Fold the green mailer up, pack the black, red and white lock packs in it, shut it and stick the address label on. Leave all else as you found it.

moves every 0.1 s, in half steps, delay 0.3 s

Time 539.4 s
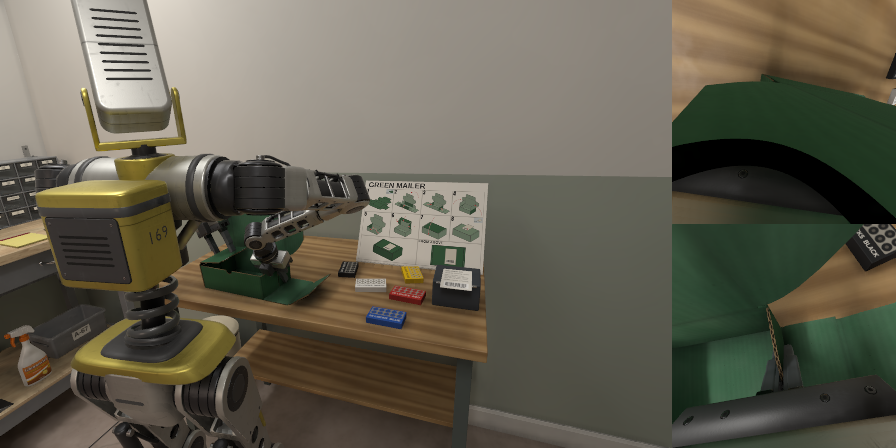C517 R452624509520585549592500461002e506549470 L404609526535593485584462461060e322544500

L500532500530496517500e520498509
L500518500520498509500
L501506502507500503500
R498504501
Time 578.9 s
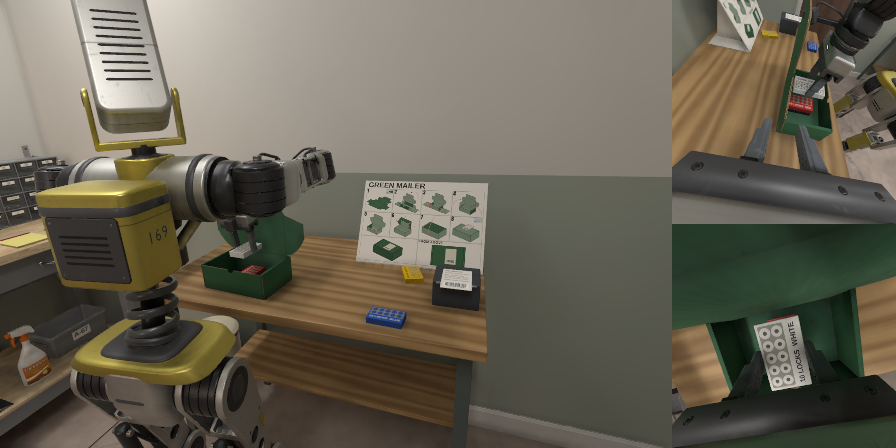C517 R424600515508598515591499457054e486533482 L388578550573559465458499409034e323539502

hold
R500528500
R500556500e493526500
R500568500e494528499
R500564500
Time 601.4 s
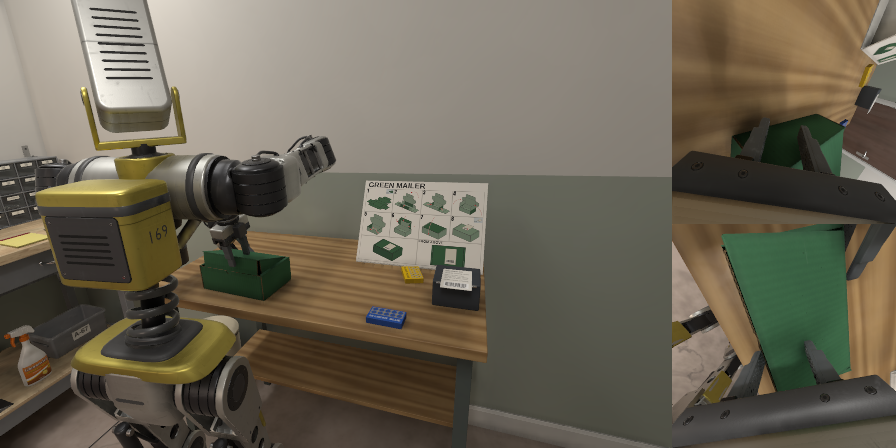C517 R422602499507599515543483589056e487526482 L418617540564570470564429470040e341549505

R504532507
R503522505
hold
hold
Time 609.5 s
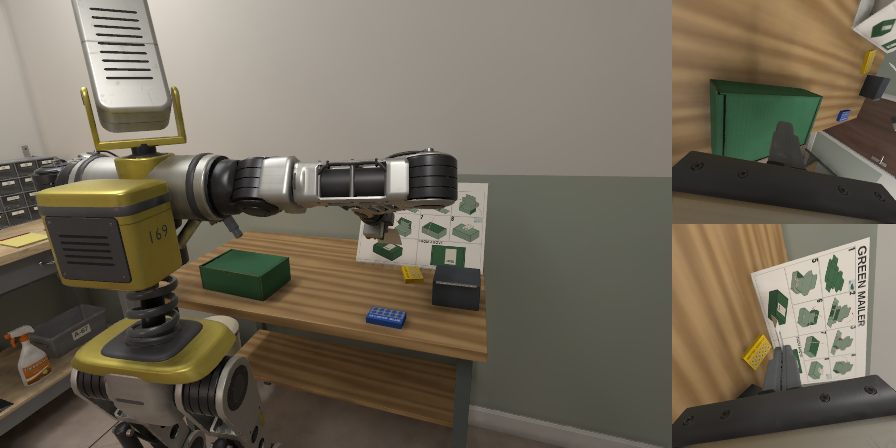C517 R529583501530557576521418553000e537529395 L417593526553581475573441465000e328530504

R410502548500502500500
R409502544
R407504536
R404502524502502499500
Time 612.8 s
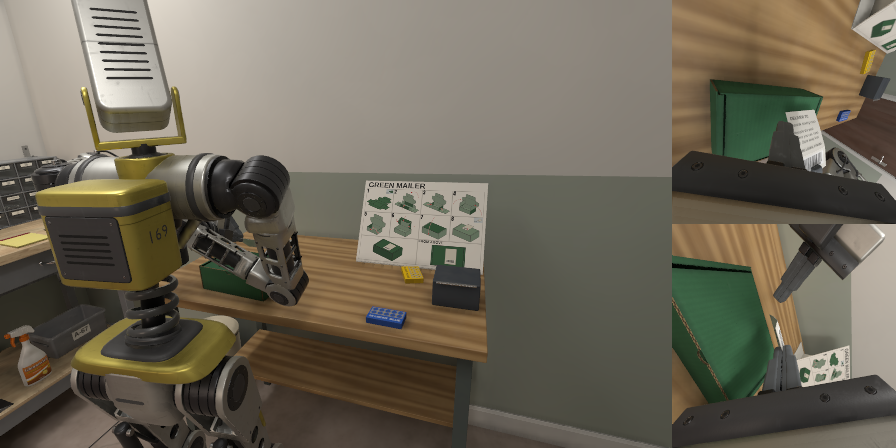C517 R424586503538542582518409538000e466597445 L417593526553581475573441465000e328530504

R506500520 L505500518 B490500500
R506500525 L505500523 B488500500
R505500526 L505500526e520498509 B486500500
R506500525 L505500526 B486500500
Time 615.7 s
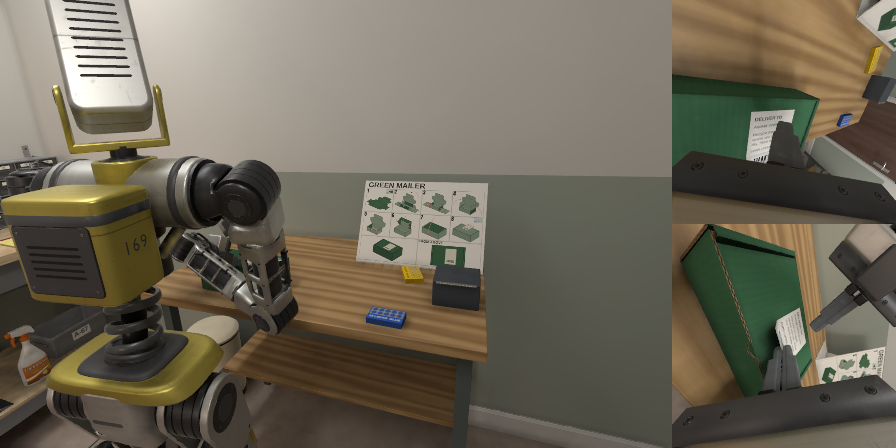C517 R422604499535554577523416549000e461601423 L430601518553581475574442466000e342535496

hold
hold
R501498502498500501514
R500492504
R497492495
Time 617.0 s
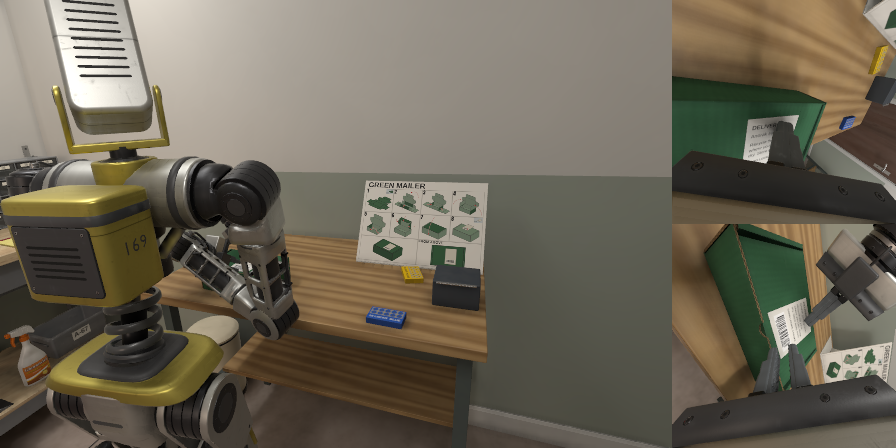C517 R425603490534559573525419554014e462602420 L433607516554581476573441466000e344538496

R586474490489500505500e507504462 L475492450
R586474493487502506500e510500479 L481518462
R579476494486502504500e521496499 L492536484
R550484496e518496505 L498530494
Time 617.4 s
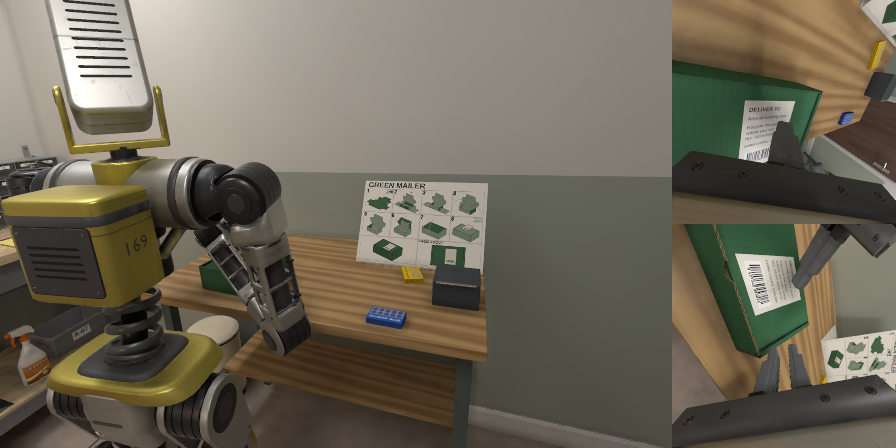C517 R444598486531566568527425560014e469604409 L430603511553581476574441466000e340535496

R516494499 L501506497
R503500501500500500500 L498488494
L495472484
R500500500 L486472466
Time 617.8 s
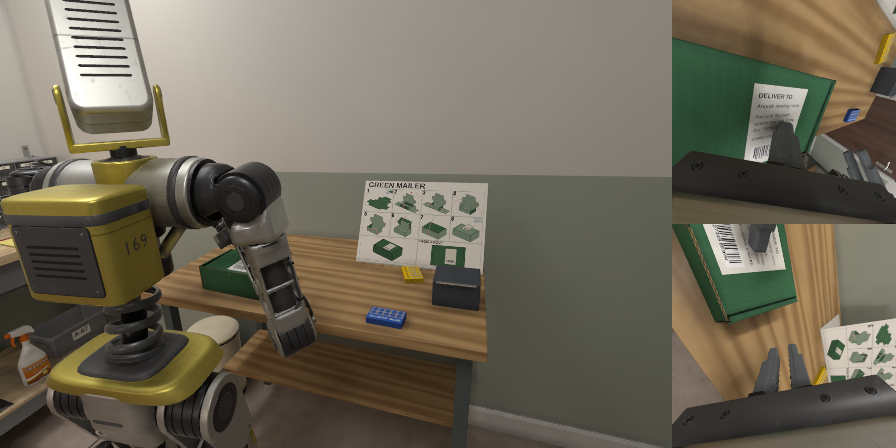C517 R457594484529572563530430565014e473603407 L428607508554581476573441466000e337535495

L478490450
L481518462e480496494
Re498500501 L492536484e499510498
R500502500 L500528496
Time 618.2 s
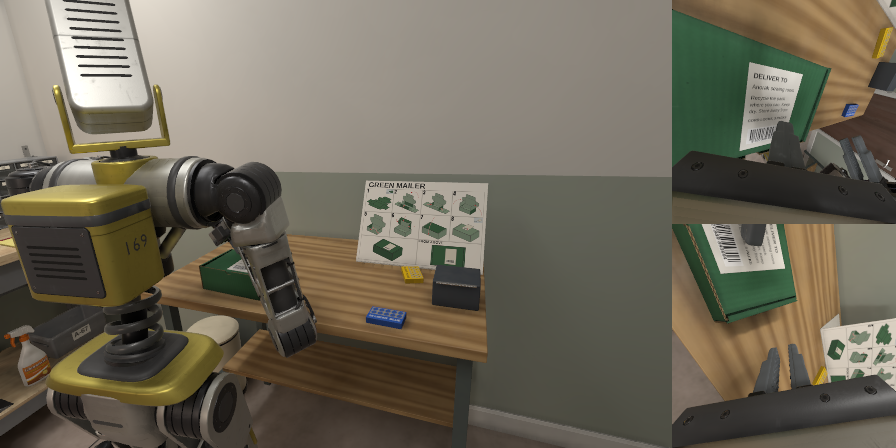C517 R457594484529572563530430565014e473603407 L426603502553581476574441466000e334532495

L500506500
L500478500
L500456500
L500462500
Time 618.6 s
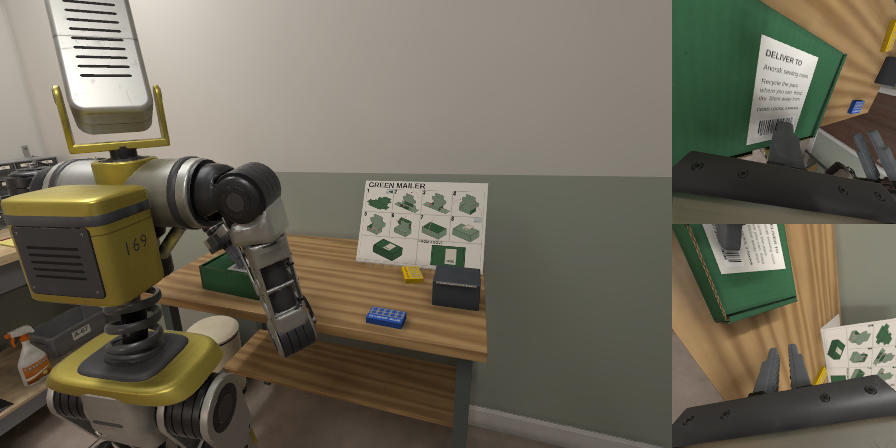C517 R457594484529572563530430565014e473603407 L424607498554581476573441466000e332533494

hold
hold
hold
R510494505500500500540 L483472506500500500540
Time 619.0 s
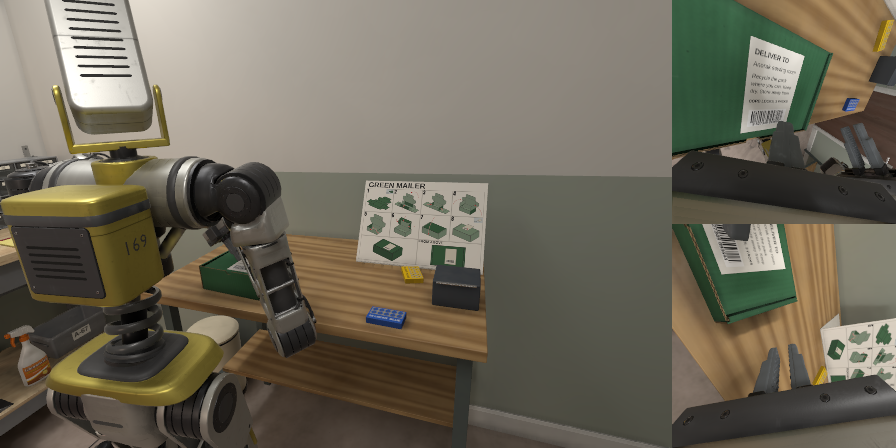C517 R457594484529572563530430565014e473603407 L424601498553581476574441466000e330530494

R520488513500500500540 L464446514500500500540
R524486515500500500540 L445448518500500500540e451472479
R523488514 L434462519500500500520
R523486514 L430468521
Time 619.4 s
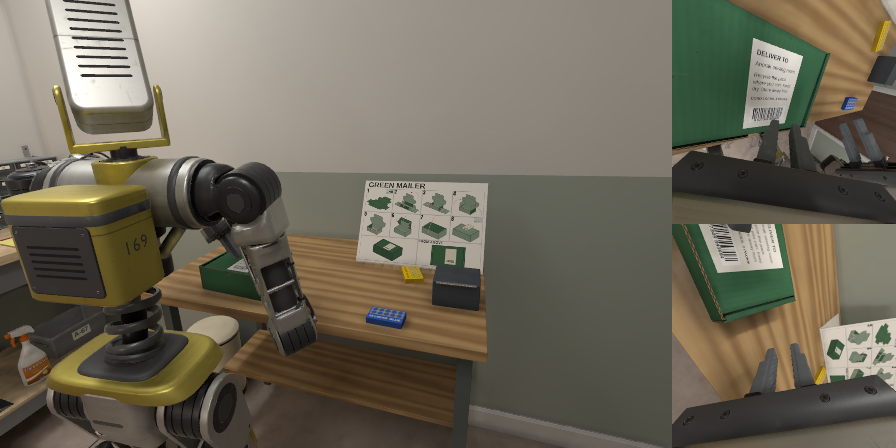C517 R459593485529572563530430565035e473603407 L422597499554581476574441466031e329529493

R523486514 L430468521
R526486514 L429470522
R526486514 L428470520
R523486514 L428468520e462490470
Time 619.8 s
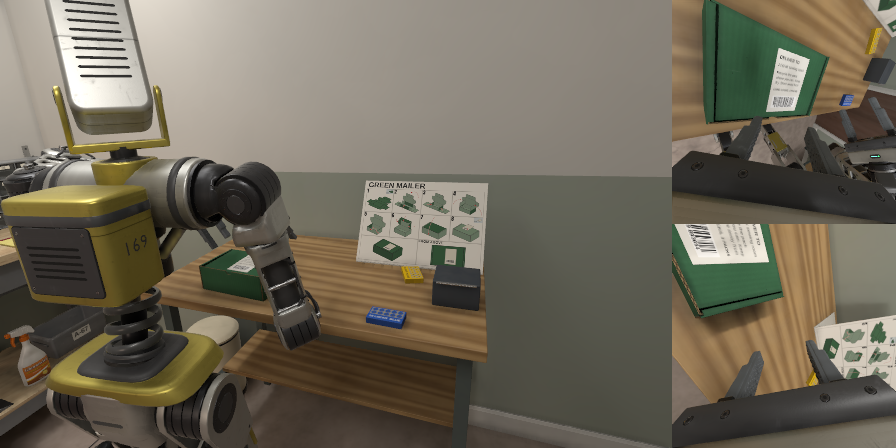C517 R464590488529572563530430565060e475603411 L407588504554581476574441466060e317525488

R520486513 L435470520e468488473
R514492507 L460484511
L488496503
L500500500
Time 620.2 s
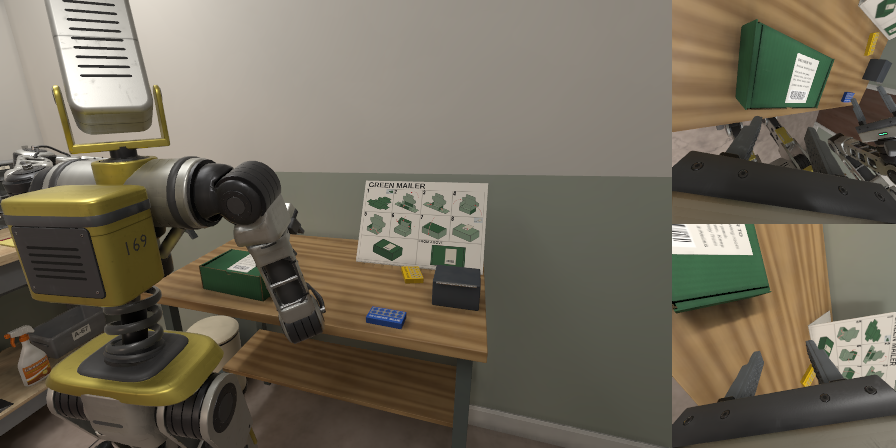C517 R469587491529572563530430565060e477601414 L391581508554581476574441466060e306523480

hold
hold
hold
hold
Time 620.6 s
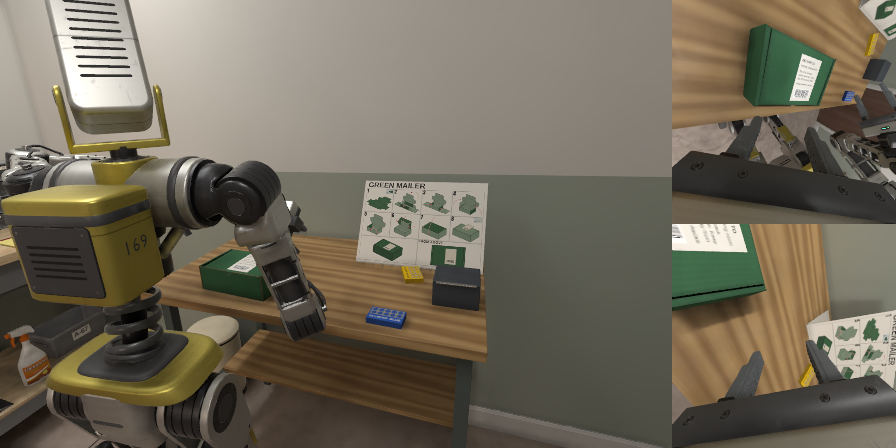C517 R470586492529572563530430565060e478601416 L388580509554581476574441466060e303523478

hold
hold
hold
hold
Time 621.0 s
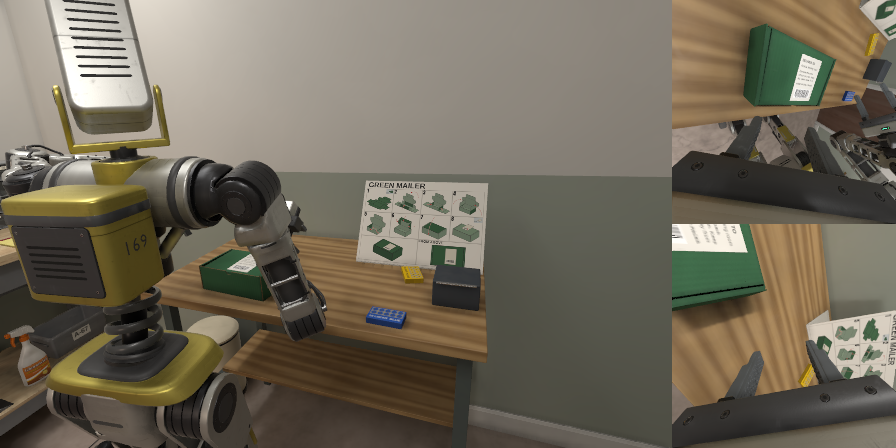C517 R470586492529572563530430565060e478601416 L388580509554581476574441466060e303523478

hold
hold
hold
hold
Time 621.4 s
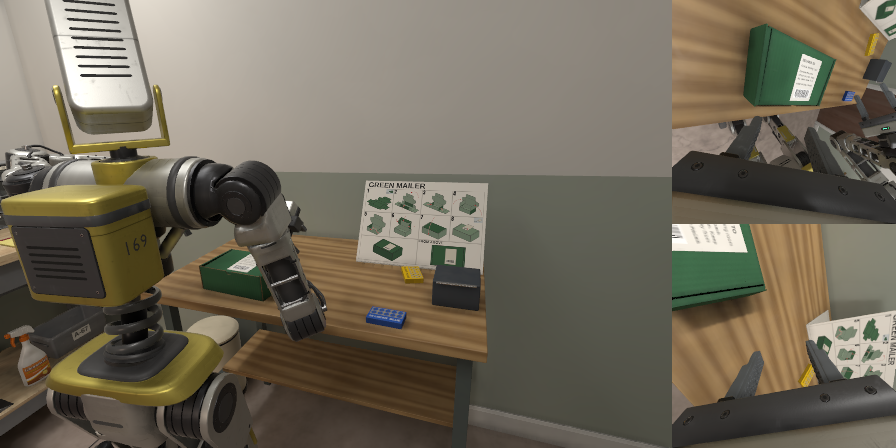C517 R470586492529572563530430565060e478601415 L388580509554581476574441466060e303523478

done
